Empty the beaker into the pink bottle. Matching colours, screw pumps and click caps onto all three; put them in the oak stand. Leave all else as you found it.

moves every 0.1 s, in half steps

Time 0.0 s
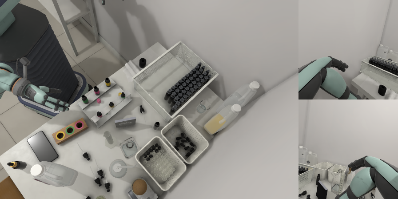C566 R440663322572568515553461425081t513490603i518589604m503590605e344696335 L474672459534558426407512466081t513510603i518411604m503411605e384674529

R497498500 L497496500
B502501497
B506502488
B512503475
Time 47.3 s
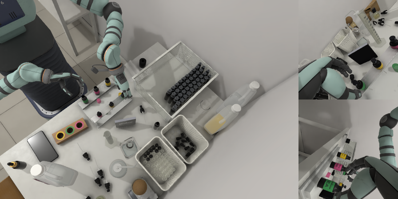C566 R437706352565544438573486567054t513506604i520572605m505573605e328704332 L492696346500600500436500576041t513488605i520434605m505434605e474669437

R507512528467496500500 Lt500499500i500501500m500501500
R505510524470496500500 Lt500501500
R502504515482498500500
Lm500499500
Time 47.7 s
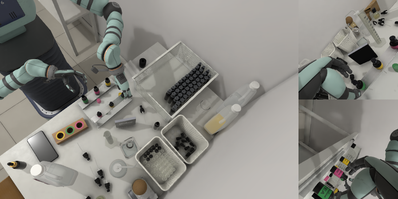C566 R439708357567530432571500570054t513506604i520572605m505573605e331705335 L492696346500600500436500576039t513486604i520435605m505435605e474669437

hold
hold
hold
L497504500t500497500i500503500m500503500
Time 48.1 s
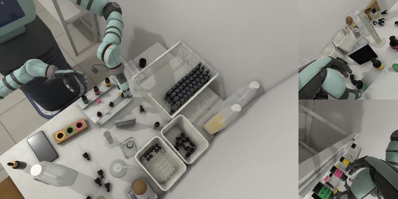C566 R439708357567530432571500570054t513506604i520572605m505573605e331705335 L492696346500600500436500576040t513487604i520434605m505434605e474669437

L497514500t500495500i500505500m500505500
L497524500t500495500i500505500m500505500
L499528501t500495500i500505500m500505500
L499526501501500499500t500496500i500505500m500505500
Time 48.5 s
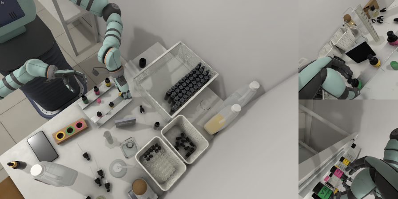C566 R439708357567530432571500570054t513506604i520572605m505573605e331705335 L492702346500600500436500576030t513482605i520440605m505440605e473671437

L496518502t500496500i500506500m500505500
L497508500t500496500i500506500m500505500
L497500500t500496500i500506500m500505500
Lt500495500i500506500m500505500
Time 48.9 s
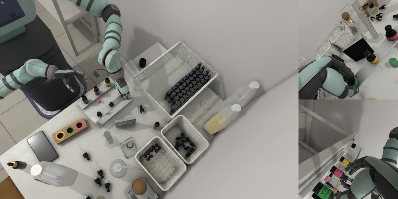C566 R439708357567530432571500570054t513506604i520572605m505573605e331705335 L492705346500600500436500576019t513478605i520447606m505446605e472673437

Li500506500m500505500
Lt500501500i500501500m500505500
Lt500495499i500503499m500501499
Lt501490497i499504498m500502498
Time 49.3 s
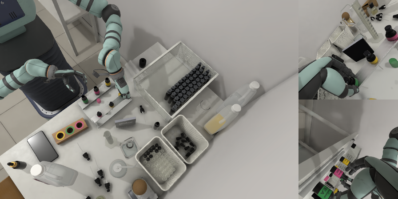C566 R439708357567530432571500570054t513506604i520572605m505573605e331705335 L492704346501600500436500576017t513478605i520449606m505449606e472673437

hold
Lt501490498i499505499m500504499
Li499506498
Lt501492498
